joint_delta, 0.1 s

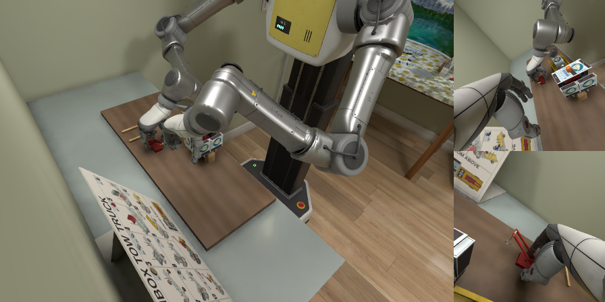R joints 41 39 -73 108 11 -76 87, 607 -120 885, 3 0 -100, 100 -6 3, 18, tips 14 25 135, 16 72 136, 7 47 80, -11 43 71. L joints 40 28 -24 105 68 -90 -26, 620 95 1036, 0 -1 -100, -18 98 -1, 60, tips 12 -13 134, 25 -89 136, 7 -89 136, -11 -43 71. Torso joints 845. Base. Camera 879 524 1535, -49 -51 -70, -77 64 7

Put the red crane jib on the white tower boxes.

R498499499498493502503482t501507499i500495500m500500500r500500500 L501500500499500500500499t500500500i500499500m500500500r500500499
